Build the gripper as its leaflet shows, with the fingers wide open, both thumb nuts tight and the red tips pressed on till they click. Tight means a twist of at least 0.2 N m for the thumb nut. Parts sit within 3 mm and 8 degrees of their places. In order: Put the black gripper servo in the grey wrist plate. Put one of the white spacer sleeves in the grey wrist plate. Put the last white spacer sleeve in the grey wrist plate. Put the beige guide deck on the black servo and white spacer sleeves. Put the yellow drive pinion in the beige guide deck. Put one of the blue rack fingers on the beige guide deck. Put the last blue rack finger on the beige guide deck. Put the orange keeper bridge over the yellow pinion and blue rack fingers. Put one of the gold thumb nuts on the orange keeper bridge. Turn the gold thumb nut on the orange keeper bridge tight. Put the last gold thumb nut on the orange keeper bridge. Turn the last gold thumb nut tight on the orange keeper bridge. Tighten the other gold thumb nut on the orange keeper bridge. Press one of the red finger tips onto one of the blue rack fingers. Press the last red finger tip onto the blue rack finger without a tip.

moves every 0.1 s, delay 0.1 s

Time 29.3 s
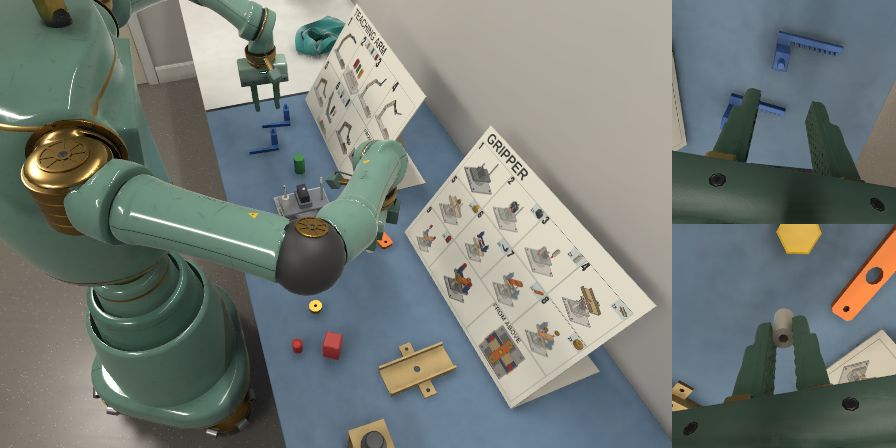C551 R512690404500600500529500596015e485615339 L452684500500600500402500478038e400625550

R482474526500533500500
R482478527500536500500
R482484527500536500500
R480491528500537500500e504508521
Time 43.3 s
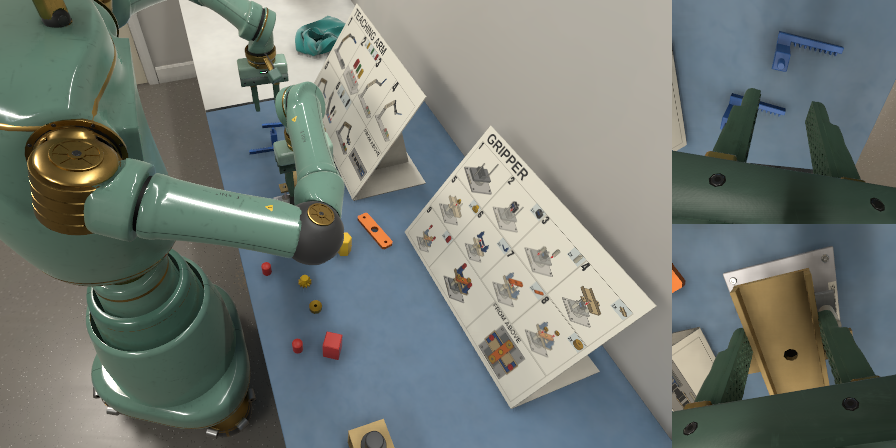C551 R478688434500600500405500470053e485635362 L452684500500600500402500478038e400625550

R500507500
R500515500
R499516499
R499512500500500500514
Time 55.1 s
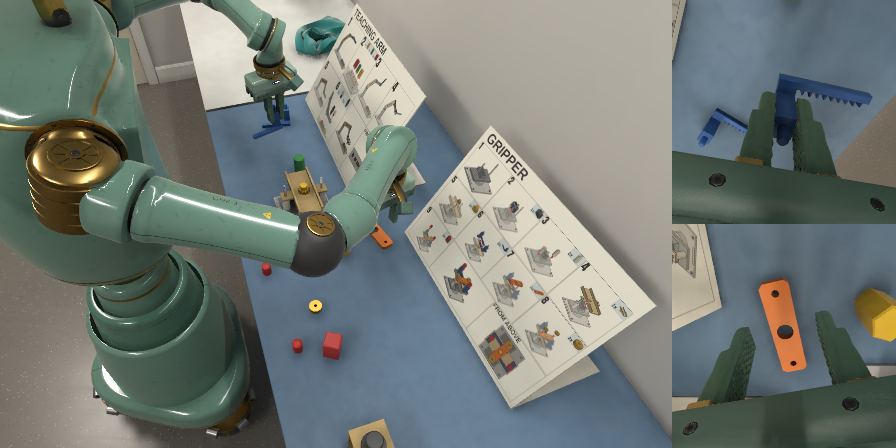C551 R519698419500600500415500447050e485633355 L460679483500600501429501429015e418621541

L514487467499459500500
L515491465499459499500
L515495463500459499500
L516499462500459499500
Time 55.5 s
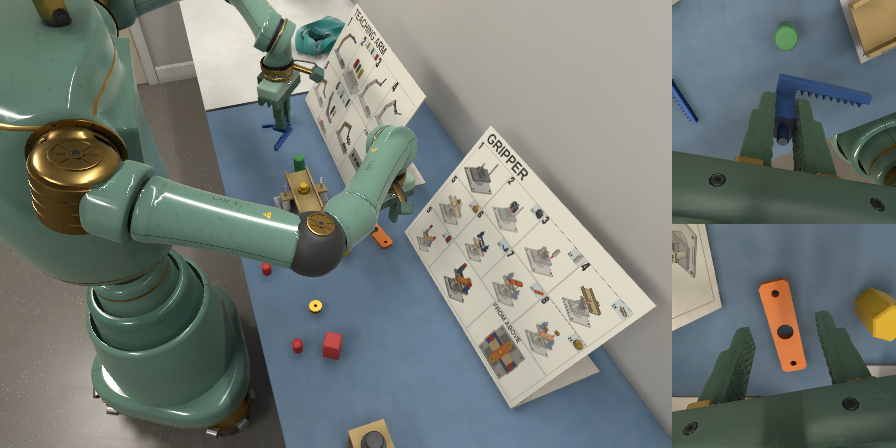C551 R519698419500600500415500447050e485633355 L466675469500600500481500402015e431614531

L517503459500461499500
L516508460499466499500e525500465
L510517473499478499500e515511477
L504523489499490499500
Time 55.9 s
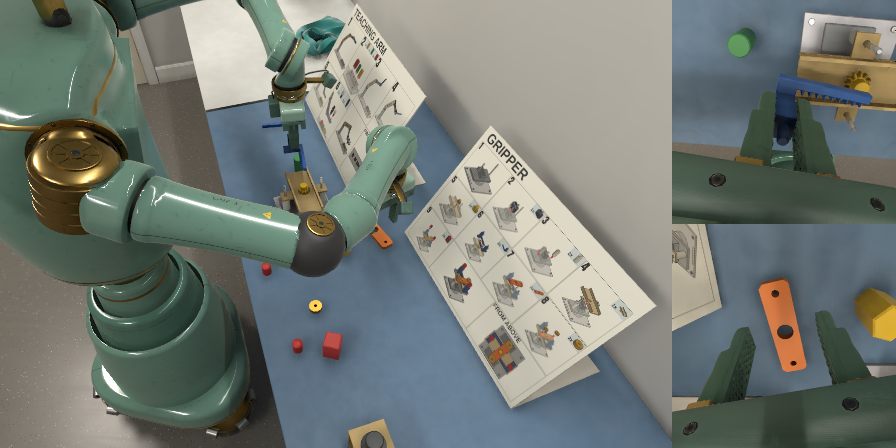C551 R519698418500600500415500447050e485633355 L472678454499600501526501403015e441613517

L500518498
hold
L500501500
hold
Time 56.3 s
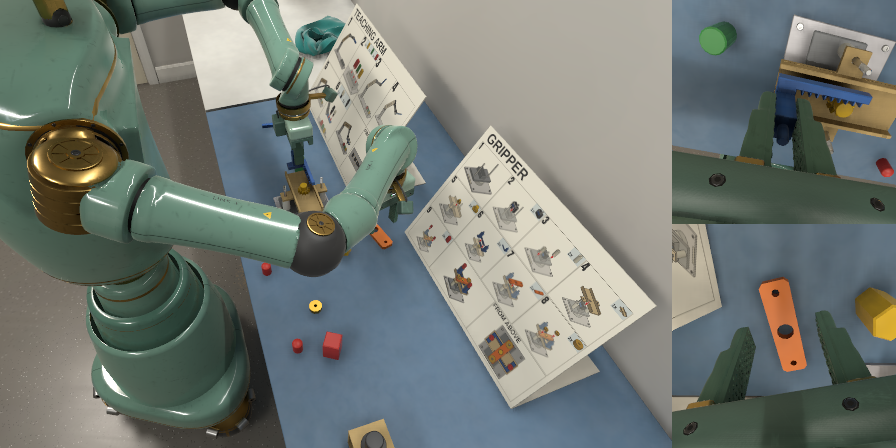C551 R519698419500600500415500447050e485633355 L472684453500600500530500405015e441617517

hold
hold
L499500499
L499502498
L499504498500499500500
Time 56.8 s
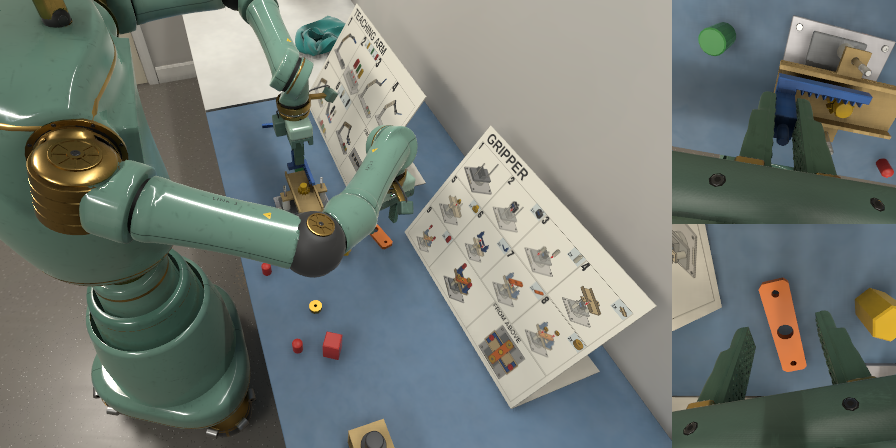C551 R519698419500600500415500447050e485633355 L472684453500600500530500405015e441617517

L499505498
L498505497
L499504498
L500504500
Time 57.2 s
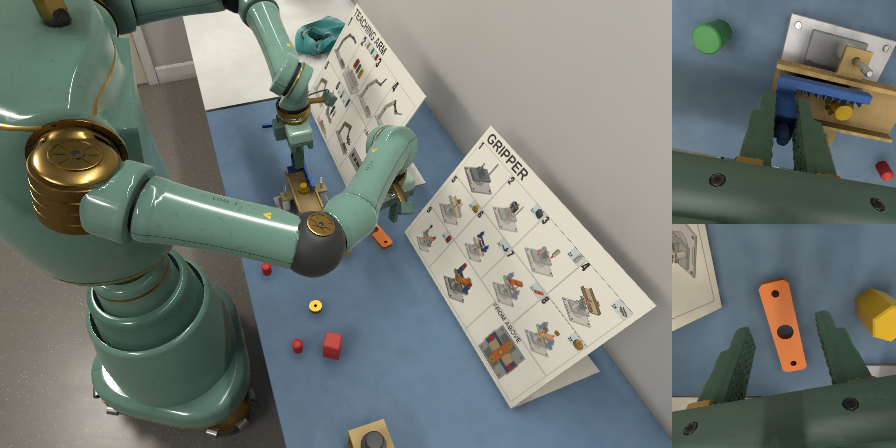C551 R519698419500600500415500447050e485633355 L472687452500600500531500405015e441618516

L500505500
L499505500
L499505500
L499506500
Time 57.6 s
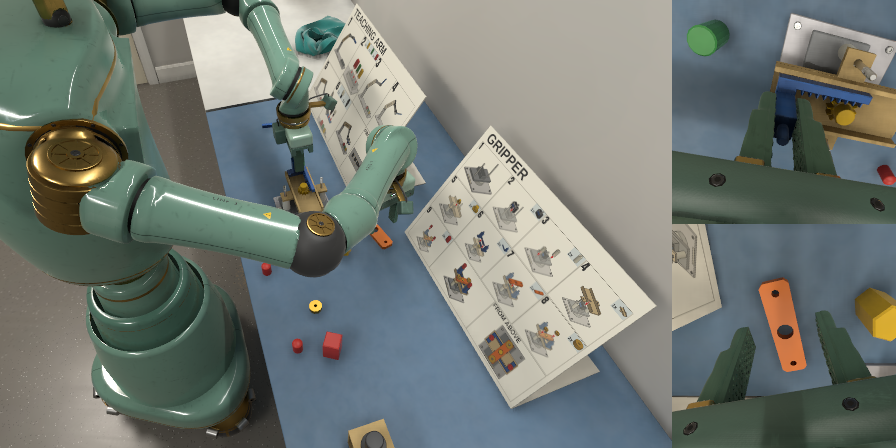C551 R519698419500600500415500447050e485633355 L472689452500600500531500405015e441620516

L499506500
L499504500
L499499500
hold
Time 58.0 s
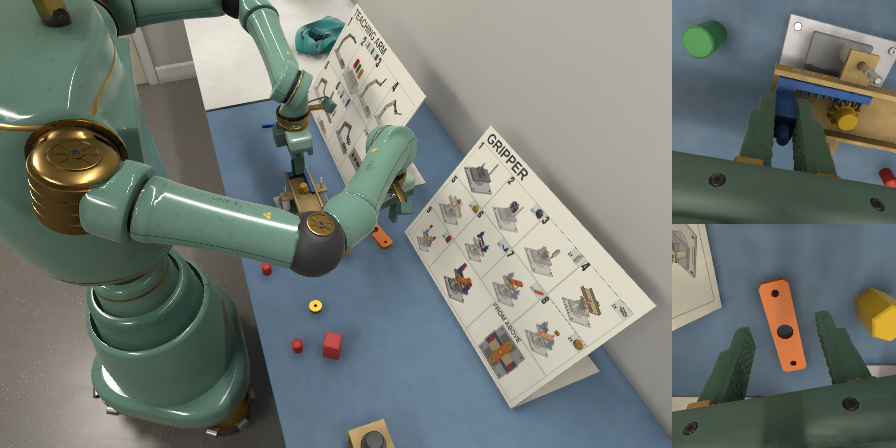C551 R519698419500600500415500447050e485633355 L472690452500600499531499405015e441621516

hold
hold
hold
hold
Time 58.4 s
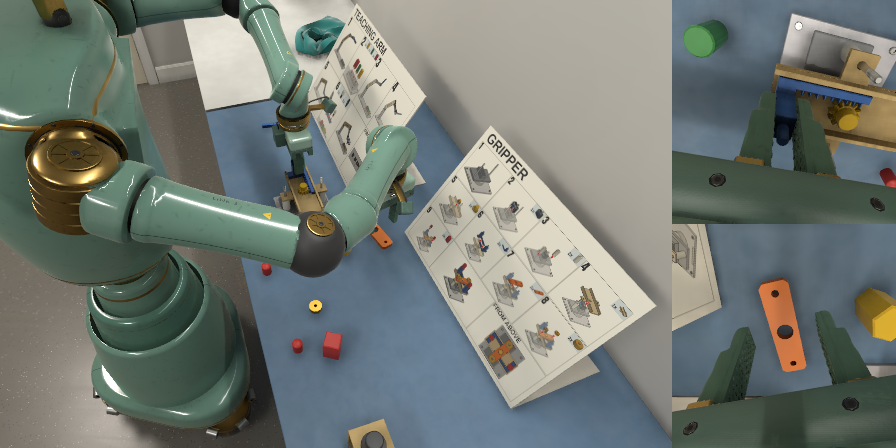C551 R519698419500600500415500447050e485633355 L472690452500600500531500405015e441621516

hold
L500500500500500500514
hold
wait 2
L499496500
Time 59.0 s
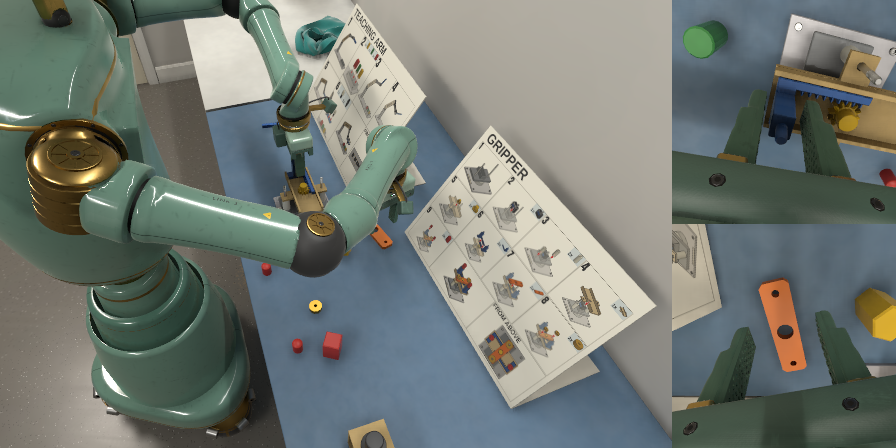C551 R519698419500600500415500447050e485633355 L472690452500600500531500405029e441621516

L499482500
L500466500
L502452500500501500500
L503448505
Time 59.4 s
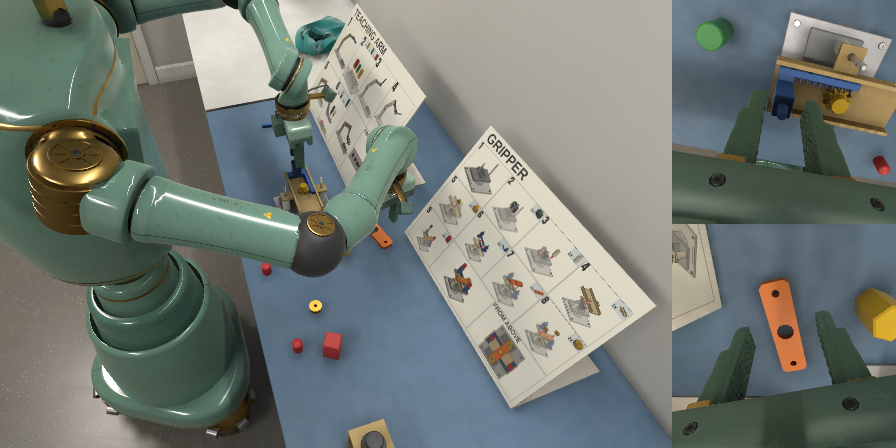C551 R519698419500600500415500447050e485633355 L473675452500600500530500405029e441612516

L503462523500502500500
L501481542500503500512
L494493555500504501500e470503540
L485498559501504501500
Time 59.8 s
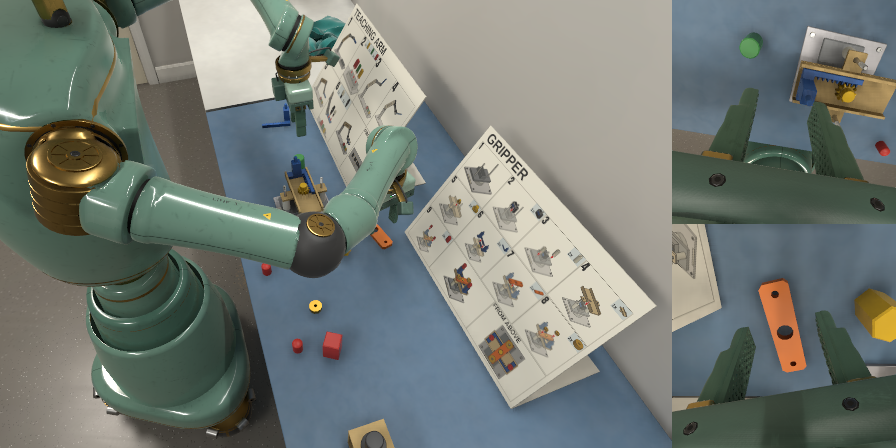C551 R519699419500600500415500447050e485633355 L473667467500600499526499404041e433606528

L480500561501505501500
L479501561501505500500
L479504561500504501500
L479510559500504501500
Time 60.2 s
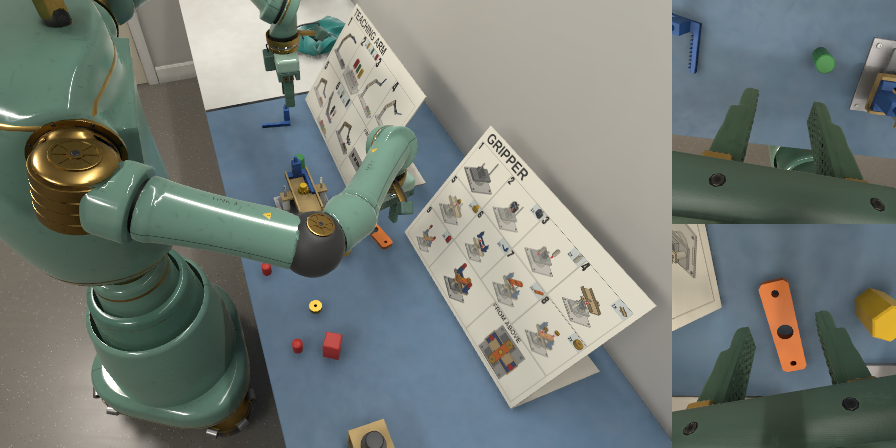C551 R519698419500600500415500447050e485633355 L465668492501600499520499402041e414608544

L480522555501504501500
L482532548501504501500
L487538538501503501500
L490538528501503500500
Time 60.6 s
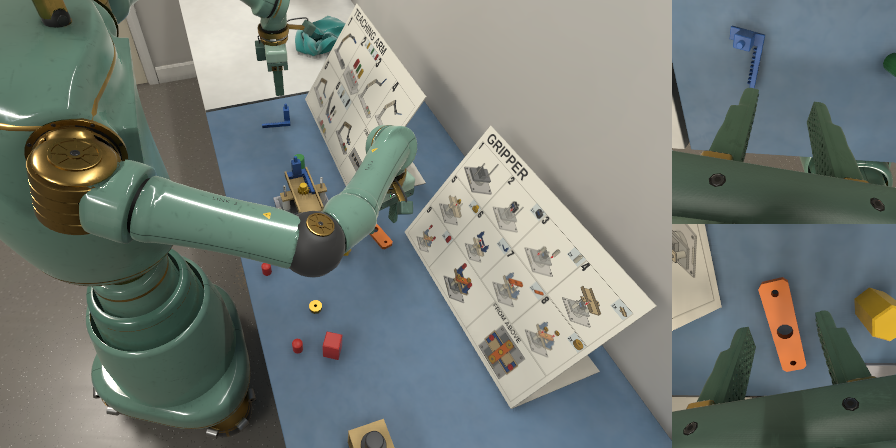C551 R519698419500600500415500447050e485633355 L458680512500600500514500401041e398616552

L492534520
L494526513
L497514507
hold
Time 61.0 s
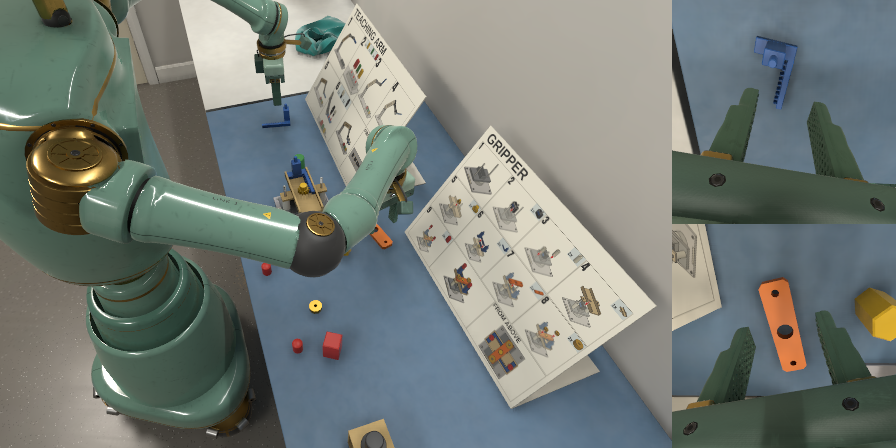C551 R519698419500600500415500447050e485633355 L456691519500600500513500401041e394621552

hold
hold
hold
L509506507
L518514513500499500500
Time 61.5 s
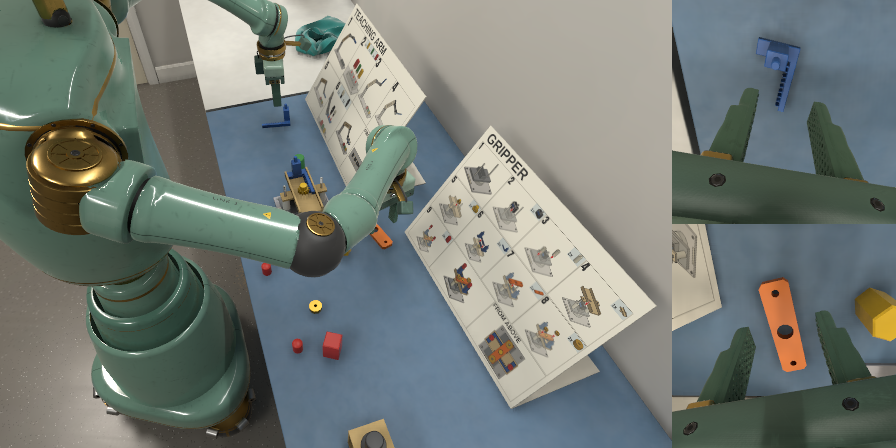C551 R519698419500600500415500447050e485633355 L457692520500600500513500401041e395621552

L515524511
L506531504
L500530501
L499523500
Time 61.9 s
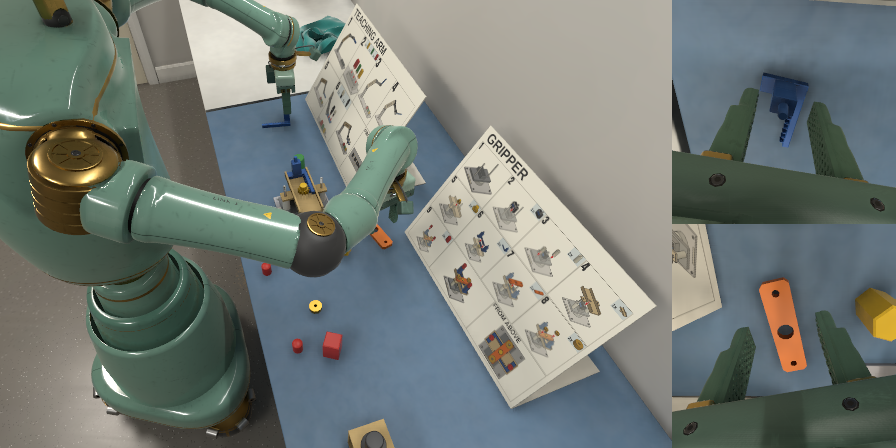C551 R519698419500600500415500447050e485633355 L462704523500600500514500401041e399626550

L499514500
L499507499
hold
hold
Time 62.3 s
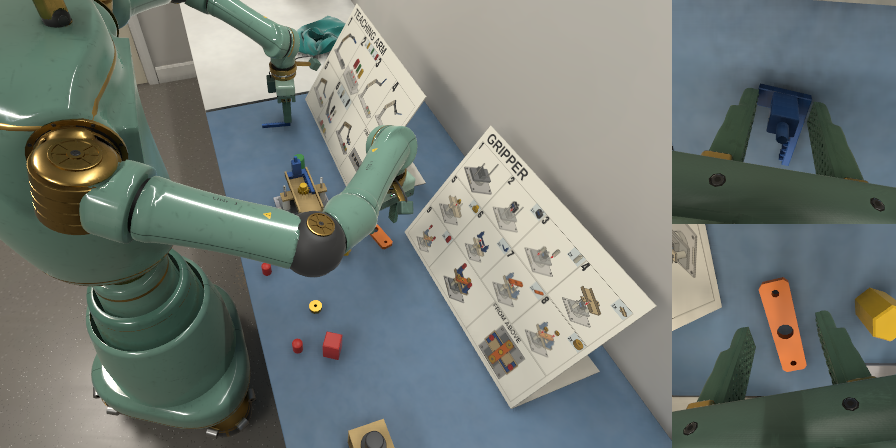C551 R519698419500600500415500447050e485633355 L461707522500600500514500401041e399628550

L500500500500500500468
hold
hold
L499499500
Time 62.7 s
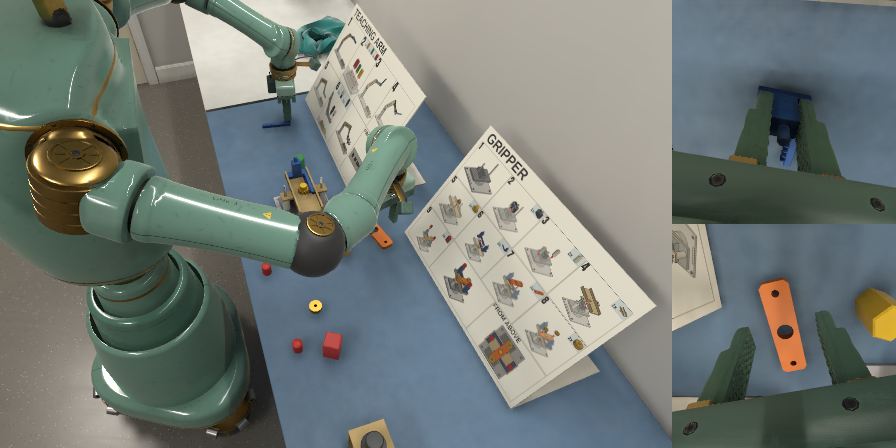C551 R519698419500600500415500447050e485633355 L462707523500600500514500401019e399628550

L499497500
L500488500
L500477500
L500468500
L499466499
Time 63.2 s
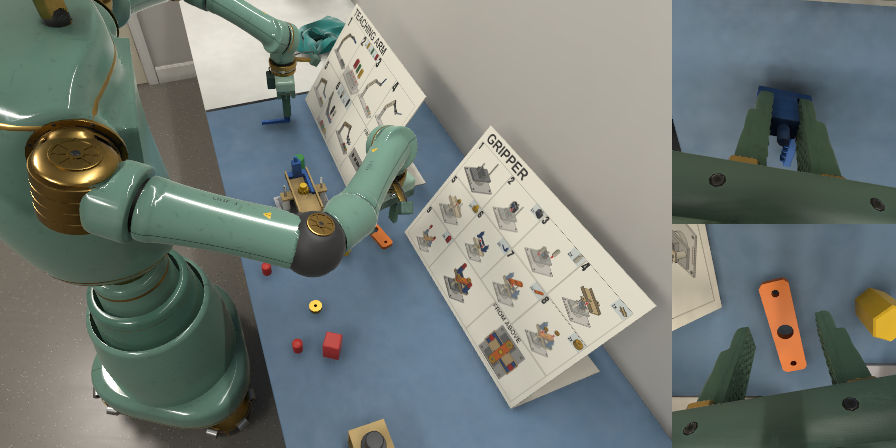C551 R519698419500600500415500447050e485633355 L462699523501600500514500401019e398625551

L500478499
L500492500
L500499500
hold
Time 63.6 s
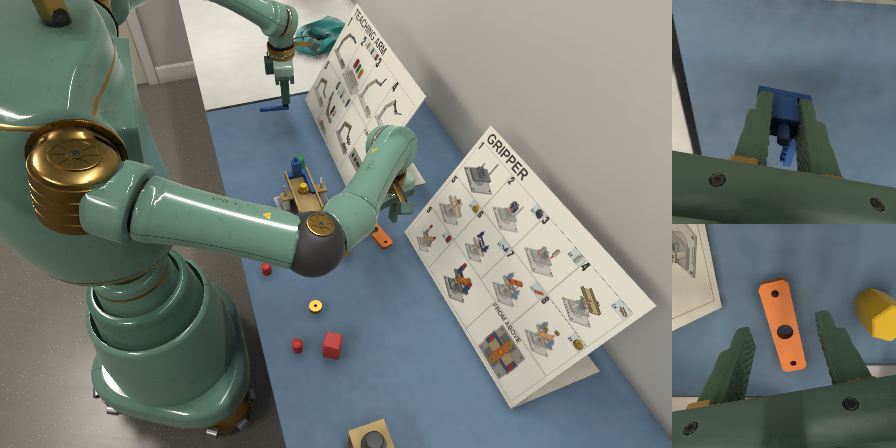C551 R519699419500600500415500447050e485633355 L462694523500600500514500401019e397622551

L500497499
L501485495500503500500
L502471489500507500500
L503457483499511500500
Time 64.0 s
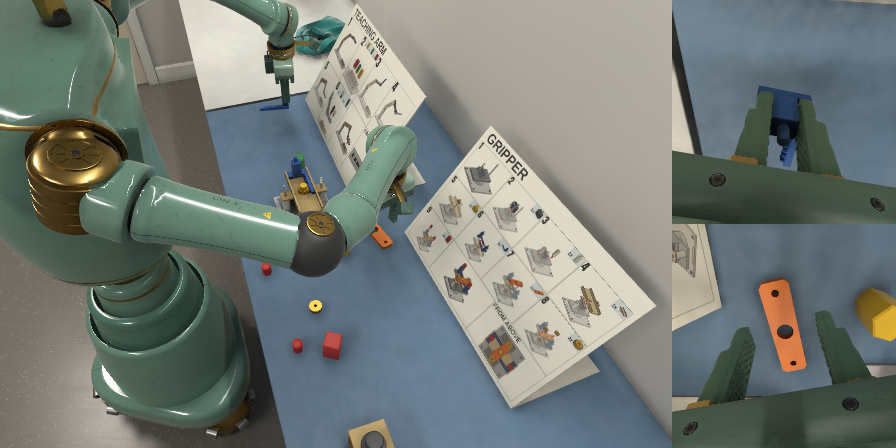C551 R519698419500600500415500447050e485633355 L462689521500600500511500401019e398620551

L504449477499515500500
L506448469500519501500
L508453461500521501500
L510465451500523501500
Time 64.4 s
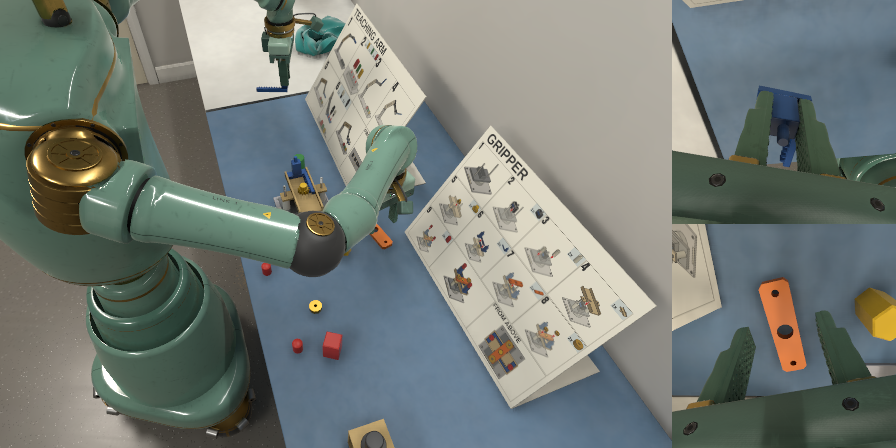C551 R519698419500600500415500447050e485633355 L464669511500600500487500401019e405611549

L511478443500525500500
L512489438500526500500
L512496437499526500500
L512499437499527500500
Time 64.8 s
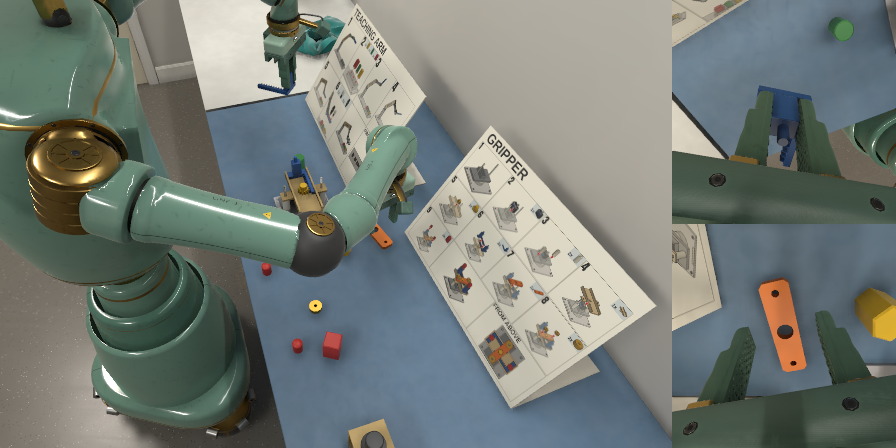C551 R519698419500600500415500447050e485633355 L468661487500600501453501412019e422608539

L512500437499527500500
L512500437499526500500
L512500436499525499500
L512500437500523499500e532508450
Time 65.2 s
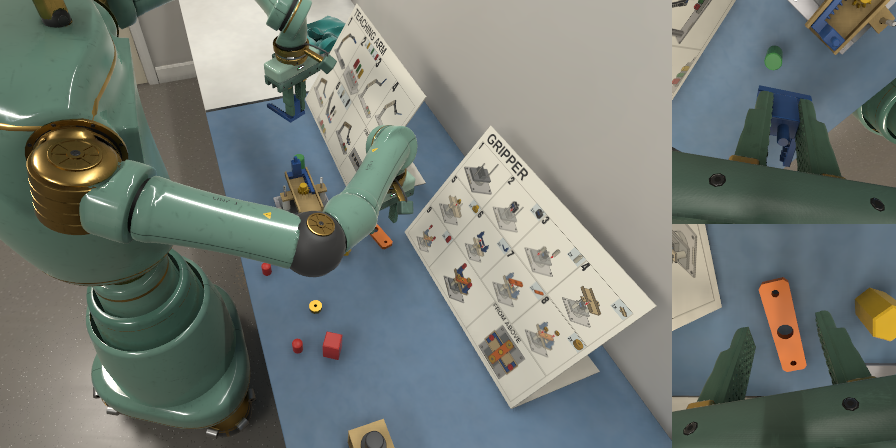C551 R519698419500600500415500447050e485633355 L474661457499600500420500439019e439609520

L511503438500522499500
L510514442499520500500
L509526450499516500500
L506537469499511499500
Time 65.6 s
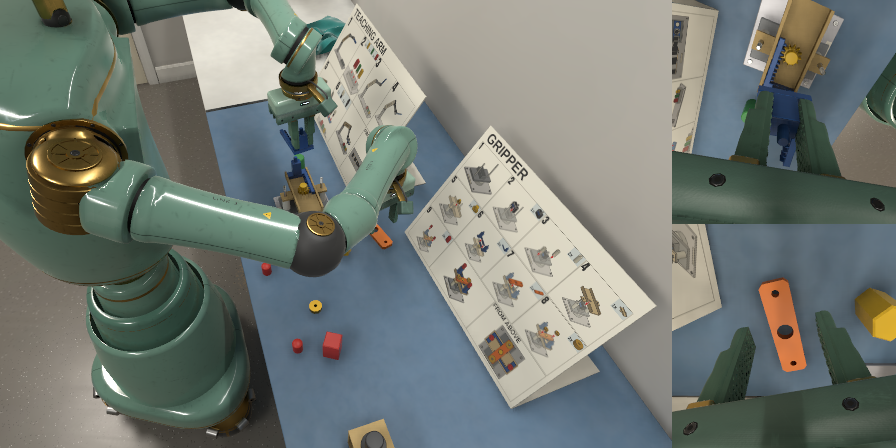C551 R519698418500600500415500447050e485633355 L478667434499600501407499464019e449615499

L503542487499506499500
L500539498
L499531501e495526500
L500518502500500499500
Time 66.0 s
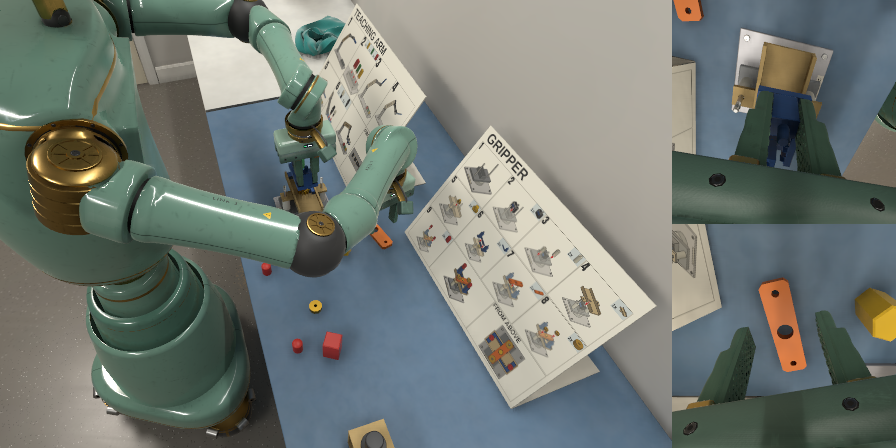C551 R519698419500600500415500447050e485633355 L479681430499600500405499470019e448627495

L500507501
hold
hold
hold
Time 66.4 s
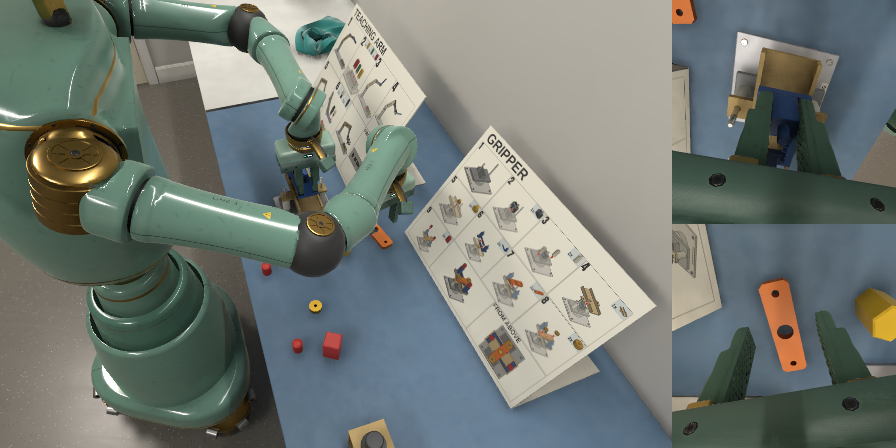C551 R519698419500600500415500447050e485633355 L479684430500600500405500470019e448629495

L500500499
L501501497
L501502496
L501502495
L500502495
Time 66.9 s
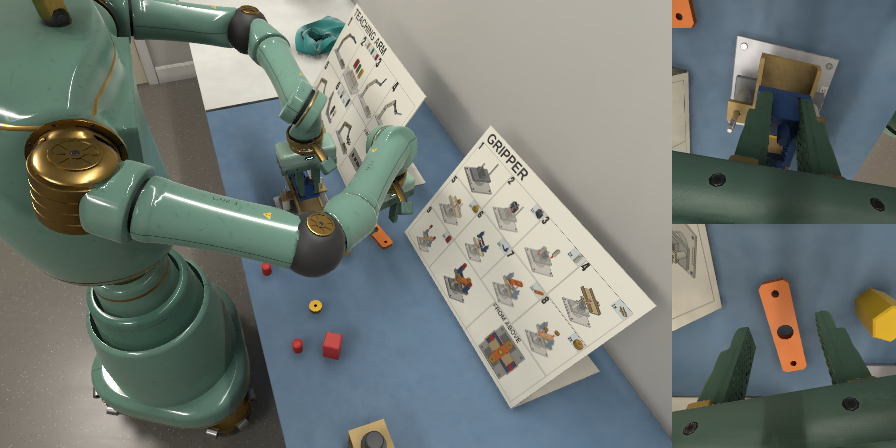C551 R519699419500600500415500447050e485633355 L479685429500600500405500470019e448629494

L500502495
L501502495
L501502495
L501502495
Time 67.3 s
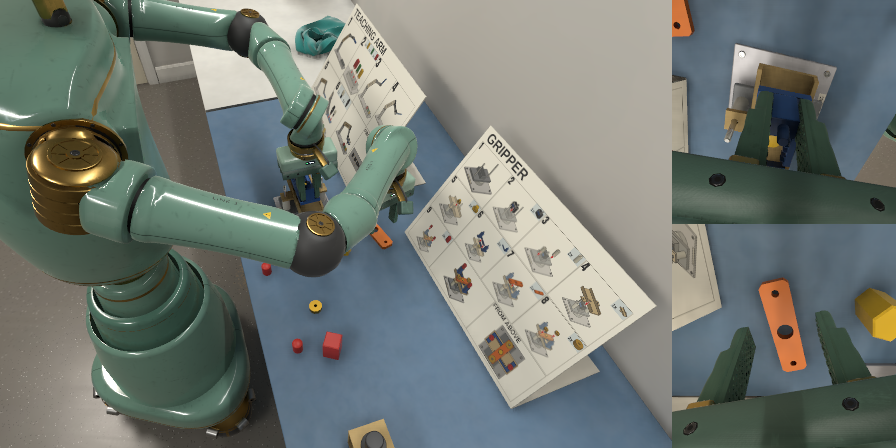C551 R519698419500600500415500447050e485633355 L480686426500600500405500470019e448630492

L501503496
L500504498
L499504500
L499505500
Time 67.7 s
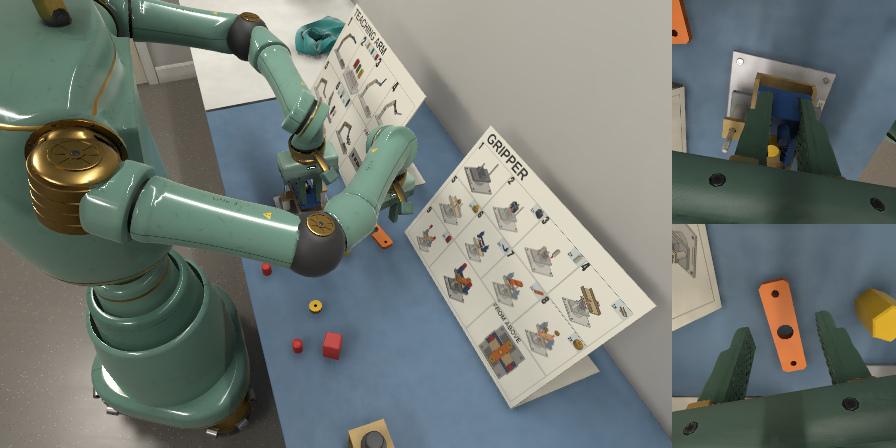C551 R519698419500600500415500447050e485633355 L480688426500600500405500470019e448631490

L500505500
L500505500
L499505500
L499506500
